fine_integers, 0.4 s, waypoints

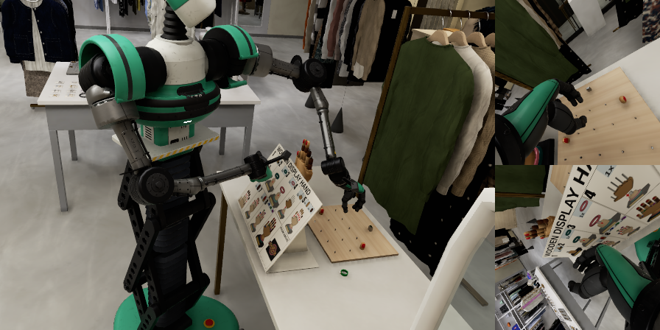R 124 291 276, -78 63 4, 25 37 -90, 28, tips 15 25 124, 21 69 125, 4 68 125, -12 69 122, -28 71 109. L 410 494 130, 2 6 -100, -37 -93 -6, 28, tips 15 -25 124, 24 -68 125, 7 -69 125, -10 -40 66, -21 -40 60. Base. Camera 909 -697 937, -57 67 -48, 72 69 10
12445,29072,27577,-12013,-9595,3413,2800,1500,2532,12429,2096,6854,12543,406,6810,12495,-1245,6862,12174,-2760,7089,10925,40953,49422,12967,-30229,5789,-131,2831,1507,-2501,12385,2420,-6797,12516,652,-6868,12473,-957,-3988,6595,-2113,-3951,5952,0,0,0

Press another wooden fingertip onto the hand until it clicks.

12456,29033,27560,-12006,-9599,3417,2825,1505,2508,12433,2094,6859,12542,407,6826,12531,-1247,6857,12176,-2755,7128,10924,49524,46732,7044,-30510,2950,-165,2843,1518,-2481,12388,2418,-6802,12514,650,-6874,12470,-962,-3984,6557,-2091,-3953,5955,1,2,1
